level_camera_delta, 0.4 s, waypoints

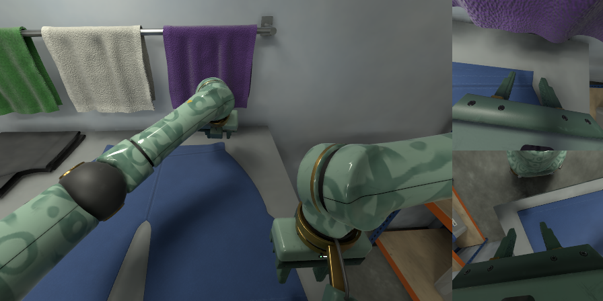R 119 364 147, 0 100 0, -100 0 -5, 50. L -24 371 558, 1 83 56, 100 1 -3, 50. Base. Head 5 38. Camera 1256, 0 62 79, 100 0 0

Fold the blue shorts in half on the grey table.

R497555497500500500500 L495545518502500500500 B500500500 E500500
